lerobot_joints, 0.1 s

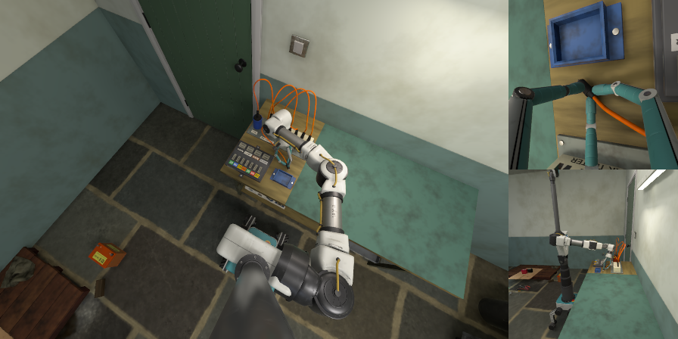R joints 80 -9 -101 60 93 -102 18, 520 73 21, -28 -37 -89, 54 70 -46, 12, tips 0 -21 200, 8 0 197, -9 1 197. Torso joints 390. Base. Camera 43 25 1070, 32 17 -93, 47 -88 0
{"j1.pos": 79.7, "j2.pos": -8.9, "j3.pos": -101.5, "j4.pos": 60.0, "j5.pos": 93.1, "j6.pos": -102.1, "j7.pos": 18.3, "grip.pos": 7, "thumb_x.pos": 0.0, "thumb_y.pos": -21.0, "thumb_z.pos": 199.6, "index_x.pos": 8.1, "index_y.pos": 0.3, "index_z.pos": 197.2, "middle_x.pos": -8.7, "middle_y.pos": 1.1, "middle_z.pos": 197.4, "t1.pos": 390.4, "forward.pos": 0.0, "left.pos": 0.0, "turn_left.pos": 0.0}

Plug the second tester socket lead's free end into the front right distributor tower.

{"j1.pos": 79.7, "j2.pos": -8.9, "j3.pos": -101.5, "j4.pos": 60.0, "j5.pos": 93.1, "j6.pos": -102.1, "j7.pos": 18.3, "grip.pos": 8, "thumb_x.pos": 0.0, "thumb_y.pos": -18.6, "thumb_z.pos": 199.3, "index_x.pos": -10.3, "index_y.pos": -2.7, "index_z.pos": 189.6, "middle_x.pos": 9.5, "middle_y.pos": -3.0, "middle_z.pos": 189.8, "t1.pos": 390.4, "forward.pos": 0.0, "left.pos": 0.1, "turn_left.pos": 0.0}
